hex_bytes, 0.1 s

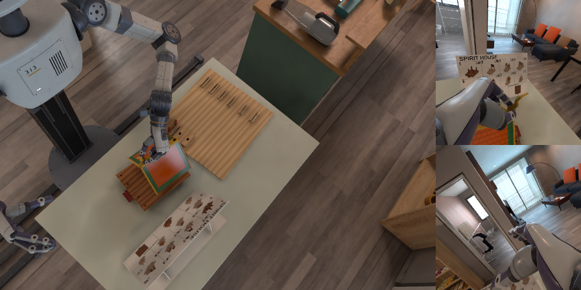R -297 962 160, 94 30 18, 23 -14 -96, 96, tips 15 -12 123, 21 106 124, 4 106 125, -13 107 122, -28 104 102. L -102 1271 439, -57 69 -44, -64 -5 77, 0, tips 15 -35 124, 16 -56 125, 6 -44 67, -9 -40 59, -20 -38 54. Base. Camera 1581, 12 92 37, 99 -13 0

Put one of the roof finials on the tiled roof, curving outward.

8008008008008008000008008008008008008008008008008008008008008008007EC80381580F80D7FBFFF800800800800800800800800800800800800800800800800800800
